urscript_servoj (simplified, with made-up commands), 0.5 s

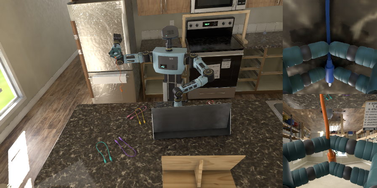R joints 78 69 -17 104 -95 98 103, 478 -366 485, 79 22 -58, -26 96 0, 0, tips 19 -4 108, 19 5 108, -19 4 105, -19 -6 105. L joints 80 42 -100 97 80 -76 -99, 467 169 -9, -1 3 -100, 92 39 0, 0, tips 19 6 108, 19 -8 108, -19 -13 107, -19 13 107. Torso joints 766. Base. Camera 1910 434 1146, -78 -32 -54, -33 94 -8
right: servoj([1.3645, 1.1967, -0.2961, 1.8205, -1.6632, 1.7187, 1.8009])
right: rq_move(255)
right: set_thumb([0.019, -0.004, 0.108])
right: set_index([0.019, 0.005, 0.108])
right: set_middle([-0.019, 0.004, 0.105])
right: set_ring([-0.019, -0.006, 0.105])
left: servoj([1.3984, 0.7267, -1.7441, 1.7005, 1.3962, -1.3313, -1.7355])
left: rq_move(255)
left: set_thumb([0.019, 0.006, 0.108])
left: set_index([0.019, -0.008, 0.108])
left: set_middle([-0.019, -0.013, 0.107])
left: set_ring([-0.019, 0.013, 0.107])
set_torso([0.766])
set_base([0.000, 0.000, 0.0000])

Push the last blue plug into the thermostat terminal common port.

right: servoj([1.3715, 1.1911, -0.3005, 1.8165, -1.6670, 1.7225, 1.8007])
right: rq_move(254)
right: set_thumb([0.019, 0.008, 0.097])
right: set_index([0.019, -0.013, 0.090])
right: set_middle([-0.019, -0.009, 0.093])
right: set_ring([-0.019, 0.008, 0.093])
left: servoj([1.3905, 0.7207, -1.7506, 1.6908, 1.3923, -1.3264, -1.7369])
left: set_thumb([0.019, -0.007, 0.097])
left: set_index([0.019, 0.010, 0.091])
left: set_middle([-0.019, 0.006, 0.092])
left: set_ring([-0.019, -0.006, 0.092])
